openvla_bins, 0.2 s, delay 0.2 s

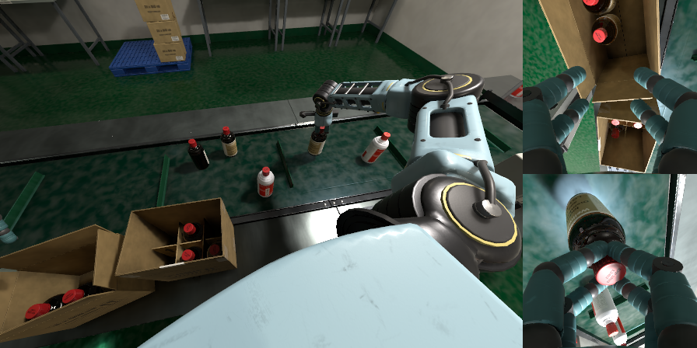R 270 -209 785, 25 24 94, 9 -97 23, 0, tips 19 -8 129, 19 4 129, -19 7 129, -19 -8 130. L -500 148 311, 7 68 73, -17 -71 68, 44, tips 18 30 131, 19 -30 131, -19 -30 131, -19 30 131. Base. Head -30 56. Camera 1482, 0 -56 -83

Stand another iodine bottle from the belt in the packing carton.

125 106 91 128 127 127 0 128 128 128 128 128 128 128 128 128 128 128 128 128 128 128 128 128 128 101 128 128 128 128 128 128 128 128 128 128 128 128 128 128 128 128 128
